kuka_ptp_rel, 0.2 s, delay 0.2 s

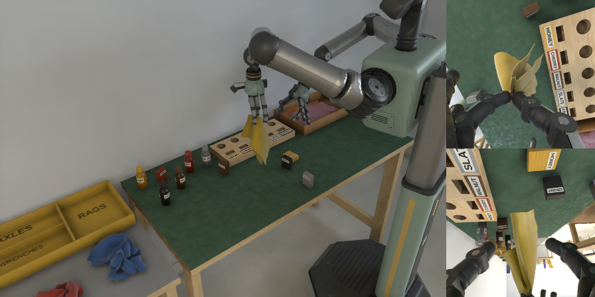R joints 92 41 -109 115 -27 5 -11, 486 35 192, 7 73 -68, -99 11 2, 60, tips 0 -40 145, 23 103 129, 0 38 147, -23 103 129. L joints 127 36 -123 106 -75 26 -60, 517 228 289, -2 3 -100, 83 -56 -4, 0, tips 0 -1 143, 23 -78 145, 0 -19 146, -23 -78 145. Torso joints 775. Base. Camera -354 1331 1083, 57 -59 -57, -75 -66 -6

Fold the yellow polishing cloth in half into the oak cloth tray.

R: PTP_REL {A1 -0.45, A2 0.40, A3 -0.10, A4 -0.21, A5 0.81, A6 0.37, A7 -1.13}
R: GRIP(60.2)
L: PTP_REL {A1 0.10, A2 0.05, A3 0.05, A4 0.12, A5 -0.08, A6 0.06, A7 0.05}
